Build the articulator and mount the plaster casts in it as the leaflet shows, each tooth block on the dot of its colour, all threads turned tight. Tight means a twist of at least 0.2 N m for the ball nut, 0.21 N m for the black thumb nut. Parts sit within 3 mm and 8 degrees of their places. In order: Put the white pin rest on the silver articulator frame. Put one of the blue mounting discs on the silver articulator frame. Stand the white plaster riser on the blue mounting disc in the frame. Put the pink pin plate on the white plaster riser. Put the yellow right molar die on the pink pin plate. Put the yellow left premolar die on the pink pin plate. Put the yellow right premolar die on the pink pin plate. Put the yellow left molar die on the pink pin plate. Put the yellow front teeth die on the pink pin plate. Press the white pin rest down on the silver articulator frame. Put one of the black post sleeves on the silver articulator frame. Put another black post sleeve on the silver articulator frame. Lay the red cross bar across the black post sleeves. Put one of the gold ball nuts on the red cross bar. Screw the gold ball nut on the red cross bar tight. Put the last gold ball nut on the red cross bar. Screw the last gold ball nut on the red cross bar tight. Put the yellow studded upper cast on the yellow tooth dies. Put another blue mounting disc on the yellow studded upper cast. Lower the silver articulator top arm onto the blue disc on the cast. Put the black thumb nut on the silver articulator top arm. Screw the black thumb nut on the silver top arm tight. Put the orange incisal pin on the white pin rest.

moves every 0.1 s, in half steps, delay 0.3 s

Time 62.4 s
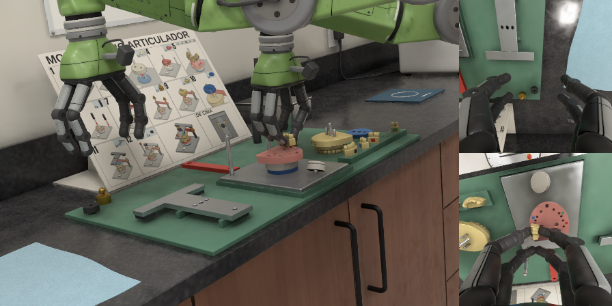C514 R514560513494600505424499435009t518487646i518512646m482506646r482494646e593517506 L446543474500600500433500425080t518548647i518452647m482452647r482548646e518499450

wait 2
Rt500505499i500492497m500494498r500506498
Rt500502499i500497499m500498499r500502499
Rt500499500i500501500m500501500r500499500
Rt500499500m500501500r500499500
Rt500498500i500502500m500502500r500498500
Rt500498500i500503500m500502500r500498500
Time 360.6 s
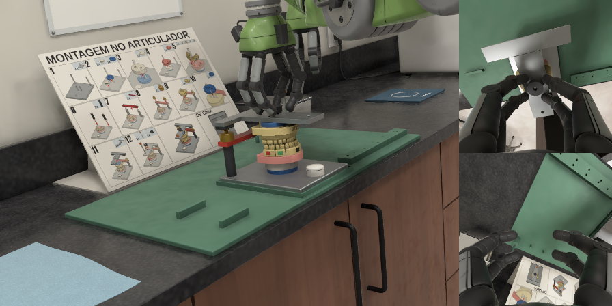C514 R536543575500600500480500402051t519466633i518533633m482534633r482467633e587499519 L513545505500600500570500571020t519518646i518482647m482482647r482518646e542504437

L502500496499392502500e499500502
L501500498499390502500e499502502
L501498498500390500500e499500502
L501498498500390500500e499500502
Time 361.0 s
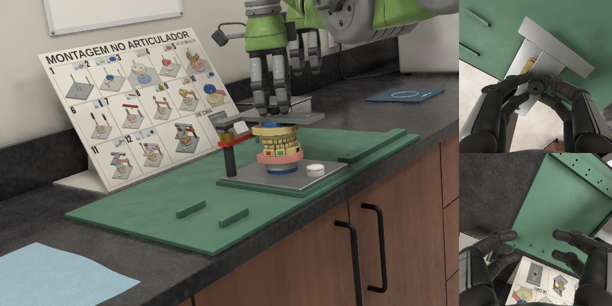C514 R536543575500600500480500402051t519466633i518533633m482534633r482467633e587499519 L513544505500600500508500600020t519518646i518482647m482482647r482518646e542504437

L501498498500390500500e499500502
L501500498500390500500e499500502
L501498498500388500500e499498502
L502498496500390500500e499500502
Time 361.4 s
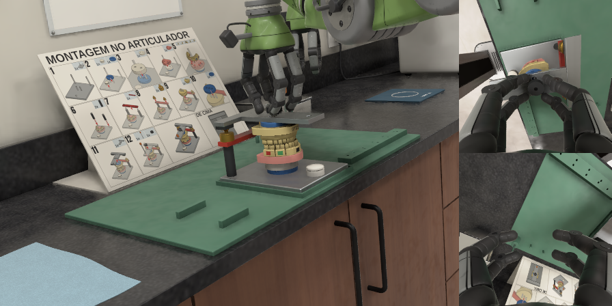C514 R536543575500600500480500402051t519466633i518533633m482534633r482467633e587499519 L513544505500600500427500568020t519518646i518482647m482482647r482518646e542504437

L502498496500390500500e499502502
L501500498500390500500e499500502
L501500498500390500500e498498504
L501498498500390500500
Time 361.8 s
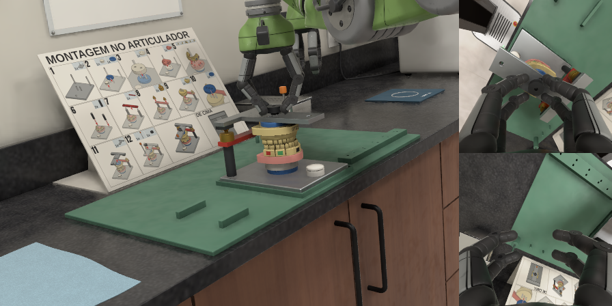C514 R536543575500600500480500402051t519466633i518533633m482534633r482467633e587499519 L513544505500600500400500505020t519518646i518482647m482482647r482518646e542504437

Re499502502 L502500496500390500500e499500502
L499498497499390502500e498496504
L499498497500390500500e498498504
L501500498500390500500e498502504
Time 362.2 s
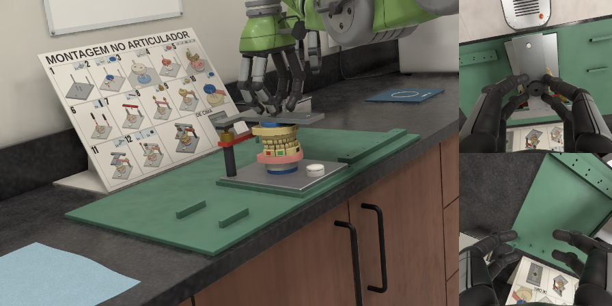C514 R536543575500600500480500402051t519466633i518533633m482534633r482467633e587499519 L513544505500600500427500431020t519518646i518482647m482482647r482518646e542505437

L501498498500390500500e498502504
L501498498500390500500e498502504
L499498497502390501500e499500502
L502498496502390501500
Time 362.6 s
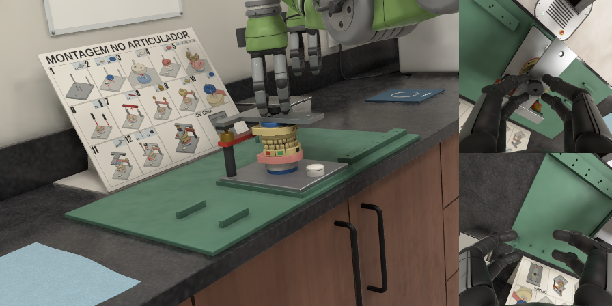C514 R536543575500600500480500402051t519466633i518533633m482534633r482467633e587499519 L513544505500600500509500400020t519518646i518482647m482482647r482518646e542505437

L502500496500390500500t500497500i500503500m500503500r500498500
L501500498500390500500t500495500i500505500m500505500r500495500
L501498498500398500500i500505500m500505500e496514509
L501498498500434500500t500495500i500505500m500505500r500495500
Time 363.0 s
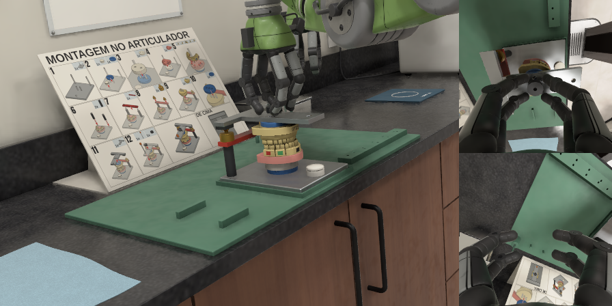C514 R536543575500600500480500402051t519466633i518533633m482534633r482467633e587499519 L513544505500600500578500437019t519518646i518482647m482482647r482518646e542507438

Lt500495500i500505500m500505500r500495500
L502500496500496500500t500495500i500505500m500505500r500495500
Lt500495500i500505500m500505500r500495500
Lt500497500i500505500m500501500r500495500
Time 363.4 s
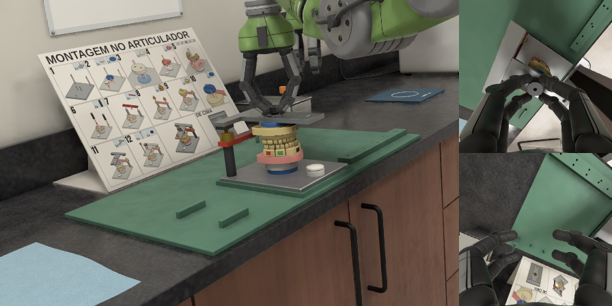C514 R536543575500600500480500402051t519466633i518533633m482534633r482467633e586499519 L513544505500600500598500482009t519512647i518487647m482487647r482513647e541509438

Lt500501500i500501500r500495500
Lt500495498i500509496m500510496r500492497
L501502498500508500500t500485492i500522488m500523488r500480488
L501502498500544500500t500478488i500531481m500532481r500471481
L501500498500586500500t500485492i500523487m500523487r500478487
